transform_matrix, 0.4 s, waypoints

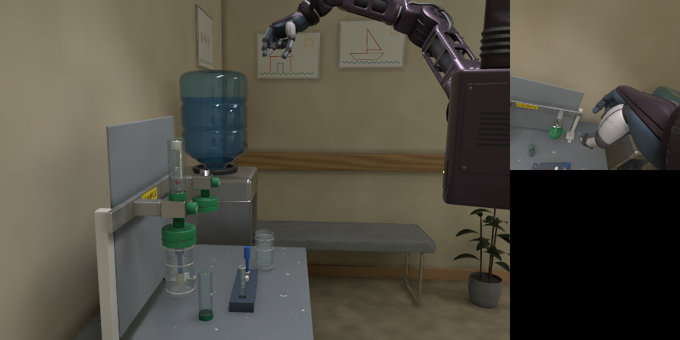R 538 -190 628, 14 35 -93, 99 -3 14, 25, tips 13 13 105, 13 65 106, 5 37 62, -9 33 56, -18 33 50. Base. Camera 101 848 519, 42 -89 -16, -90 -43 0
matrix: -0.022 0.990 0.139 0.538 0.935 -0.029 0.352 -0.190 0.353 0.138 -0.925 0.628; gripper: 0.025; thumb: 0.013 0.013 0.105; index: 0.013 0.065 0.106; middle: 0.005 0.037 0.062; ring: -0.009 0.033 0.056; little: -0.018 0.033 0.050
base: 0.000 0.000 0.000

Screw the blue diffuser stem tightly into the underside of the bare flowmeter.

matrix: -0.035 0.975 0.219 0.556 0.741 -0.122 0.661 -0.200 0.671 0.185 -0.718 0.524; gripper: 0.009; thumb: 0.013 0.021 0.104; index: 0.013 0.056 0.105; middle: 0.005 0.037 0.063; ring: -0.009 0.034 0.055; little: -0.017 0.033 0.050
